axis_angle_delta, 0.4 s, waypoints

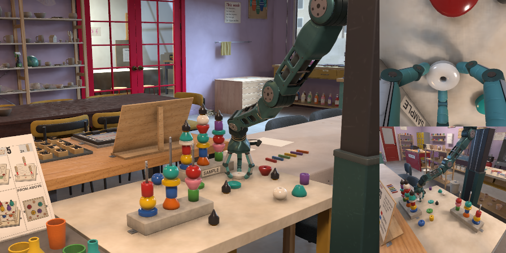R 587 -24 16, 0 0 -100, -81 59 0, 53, tips 0 -33 153, 30 17 153, -31 18 153. Base. Camera -886 930 549, 88 -44 -19, -45 -89 -1

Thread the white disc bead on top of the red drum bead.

position: -0.2 0.5 1.4; gripper: 3.4; thumb: 0.0 3.2 -1.6; index: -3.9 -2.2 -2.5; middle: 3.9 -2.3 -2.5
base: 0.0 0.0 0.0
